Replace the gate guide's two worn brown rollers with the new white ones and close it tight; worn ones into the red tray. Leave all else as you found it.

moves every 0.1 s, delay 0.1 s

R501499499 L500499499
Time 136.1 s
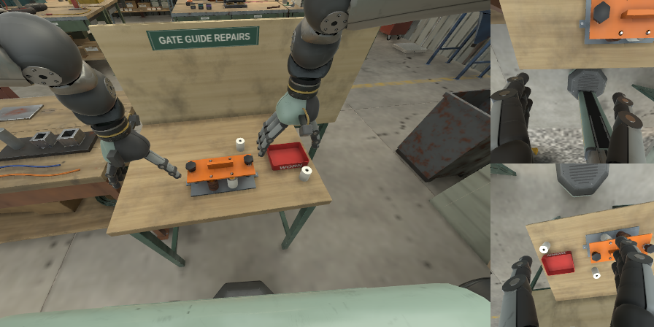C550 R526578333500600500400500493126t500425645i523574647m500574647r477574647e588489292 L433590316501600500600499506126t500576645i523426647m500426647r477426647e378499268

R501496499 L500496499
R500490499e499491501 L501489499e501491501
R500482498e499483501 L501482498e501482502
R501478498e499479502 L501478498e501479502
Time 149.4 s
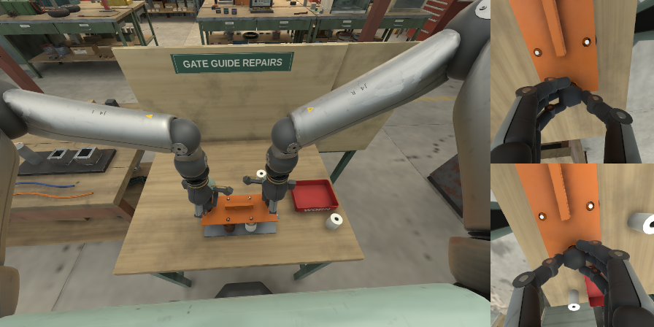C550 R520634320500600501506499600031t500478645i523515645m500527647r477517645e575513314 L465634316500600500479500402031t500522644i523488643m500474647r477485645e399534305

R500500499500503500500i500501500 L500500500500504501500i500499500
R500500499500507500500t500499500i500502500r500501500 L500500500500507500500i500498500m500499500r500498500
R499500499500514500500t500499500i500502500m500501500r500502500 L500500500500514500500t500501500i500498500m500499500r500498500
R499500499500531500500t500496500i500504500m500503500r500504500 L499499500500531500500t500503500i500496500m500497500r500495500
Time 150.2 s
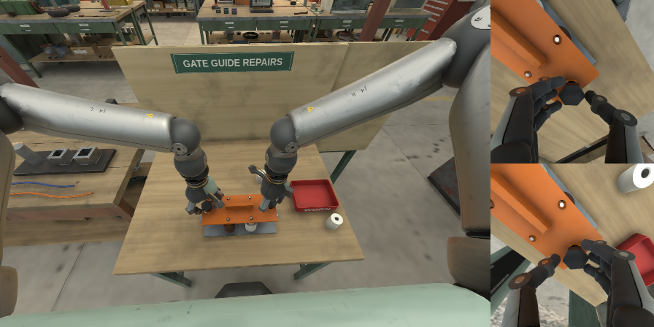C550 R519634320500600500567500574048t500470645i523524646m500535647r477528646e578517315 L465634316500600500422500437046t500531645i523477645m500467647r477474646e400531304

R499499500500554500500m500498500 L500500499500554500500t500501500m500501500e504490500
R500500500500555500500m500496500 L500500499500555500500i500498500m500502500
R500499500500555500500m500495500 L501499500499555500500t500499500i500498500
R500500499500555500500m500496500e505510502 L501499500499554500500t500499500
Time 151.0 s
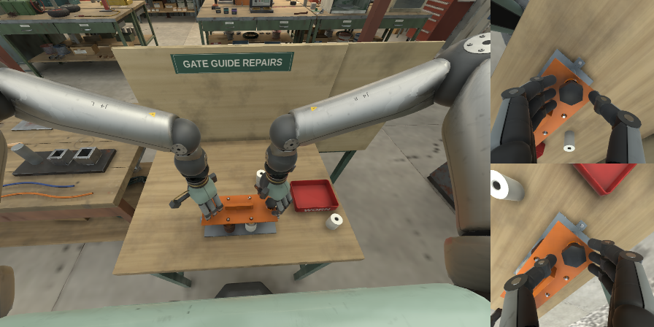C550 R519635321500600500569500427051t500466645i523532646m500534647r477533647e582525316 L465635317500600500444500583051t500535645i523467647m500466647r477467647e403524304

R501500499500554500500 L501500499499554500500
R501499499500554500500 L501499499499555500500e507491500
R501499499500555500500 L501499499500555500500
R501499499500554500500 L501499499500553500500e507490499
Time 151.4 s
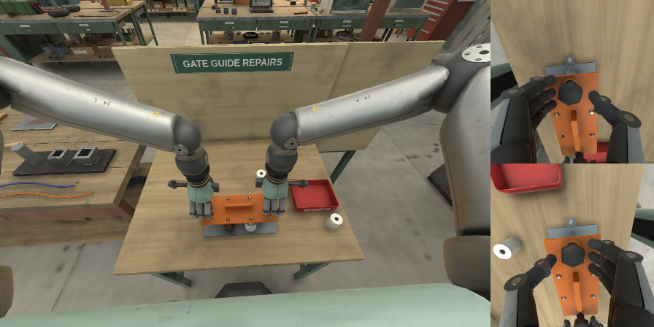C550 R520635321500600500493500400051t500466645i523532646m500534647r477533647e584529316 L466635317500600500523500597051t500535645i523467647m500466647r477467647e407519304

R501500498500554500500 L500499499500554500500
R500499498500553500500e502506500 L501499498499554500500e500501501
R501499498499553500500 L501499498499553500500
R500499498499554500500 L500500498500554500500
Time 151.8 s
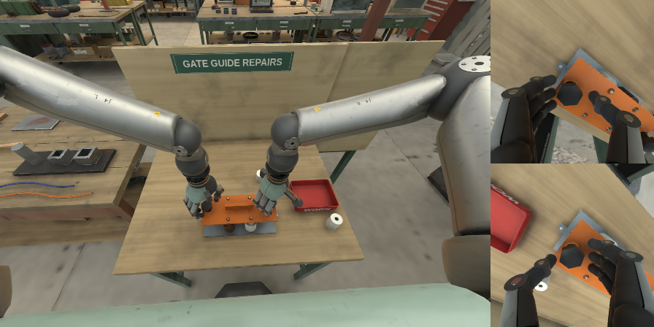C550 R520635321500600500423500437051t500466645i523532646m500534647r477533647e586532316 L466634317500600500587500550051t500535645i523467647m500466647r477467647e408517304

R500500498500555500500e498497500 L499500498500554500500e501500500
R500500498500555500500e497492500 L500499498500555500500e499505501
R500499498500552500500 L500499497500552500500
R500499498500541500500 L499499498500541500500
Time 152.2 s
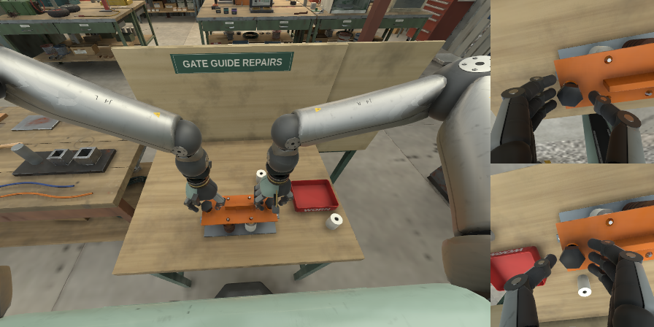C550 R520635320500600500401500513051t500466645i523532646m500534647r477533647e586532316 L466635317500600500596500471051t500535645i523467647m500466647r477467647e408517304

R500499498500526500500 L500499499500526500500
R500499499500513500500 L500499499500513500500
hold
hold
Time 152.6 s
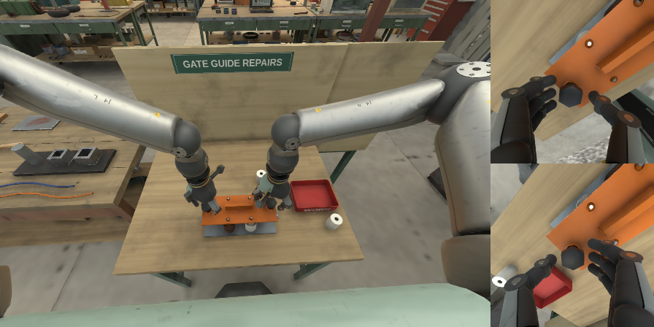C550 R520635320500600500416500555051t500466645i523532646m500534647r477533647e587535316 L466635316500600500574500433051t500535645i523467647m500466647r477467647e409515304

hold
hold
R500500498t500504500i500497500m500496500r500496500 Lt500497500i500503500m500504500r500504500
R500500497t500507500i500493500m500493500r500493500 Lt500493500i500507500m500508500r500507500
Rt500510500i500490500m500490500r500490500 L500500499500499500500t500490500i500510500m500510500r500510500
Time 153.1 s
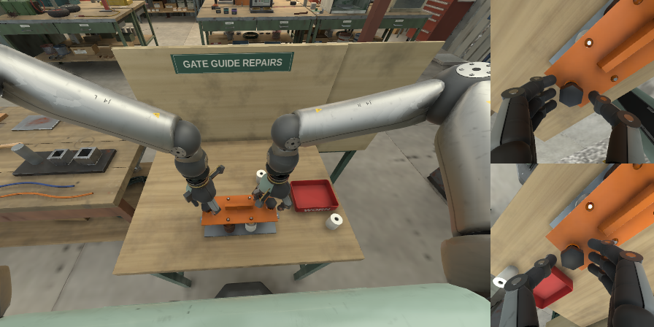C550 R520635320500600500416500555049t500466645i523532646m500533647r477532647e587535316 L466635316500600500574500433050t500535645i523467647m500467647r477468647e409515303

Rt500512500i500489500m500489500r500489500 L500500499500498500500t500488500i500511500m500511500r500511500
Rt500502500i500499500m500499500r500499500 L500499499500497500500t500499500i500500499m500501500r500501500
Rt500503499i500501500m500498499r500500499 L501499498500496500500t500499499i500499500m500502499r500499500
Rt500506497i500500499m500496498r500499499 L501499498500491500500t500495498i500500499m500504498r500500499
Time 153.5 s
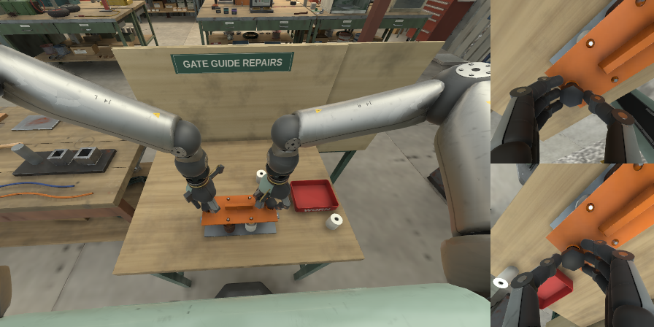C550 R520635320500600500416500555034t500475645i523522646m500526647r477522647e587535316 L466635317500600500576500435034t500526645i523477646m500474648r477478647e409516303

Rt500509497i500497499m500494498r500497499 L501499499500483500500t500492497i500503499m500506498r500503499
R500499499500498500500 L500499499500466500500
R500499499500495500500t500509497i500496499m500492498r500496499 L500499500501450500500t500492498i500505499m500510498r500505499e497509502
R500499499500490500500m500491498 L500499500501443500500i500504500
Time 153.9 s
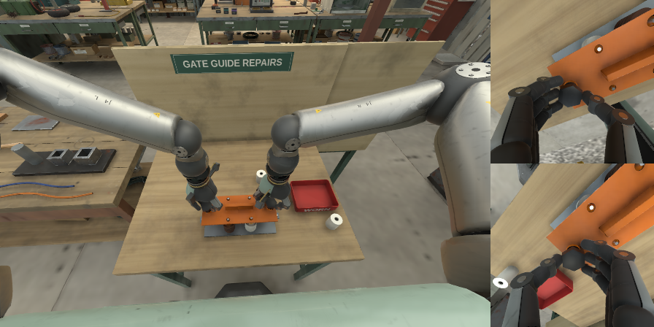C550 R520635319500600500415500553032t500476644i523521646m500526647r477521646e587535316 L466635317500600500595500470033t500524644i523478645m500473647r477479646e407518304

R500499499500482500500e497495500 L500499500501441500500m500511498
R499499500501465500500t500509498r500498500 L499499500501440500500i500502500m500512497
R499498500501449500500m500490498 L499499499501441500500t500493498m500513497r500503500e495509501
R499498500500442500500m500491498 L500499499501441499500
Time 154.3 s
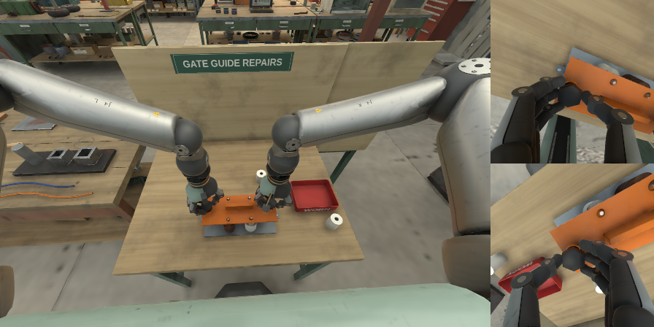C550 R520635320500600500403500525032t500476644i523519645m500526647r477519645e586533316 L466635317499600500589500545032t500523644i523481645m500473647r477481645e405522304

R499499500500441500500t500510497e494491500 L500499499501440499500t500492498i500501500
R498499501501442500500 L500499499501442499500
R497499500501441501500m500493498 L500499499501441500500e497509501
R496499500500441501500 L501499499501441500500
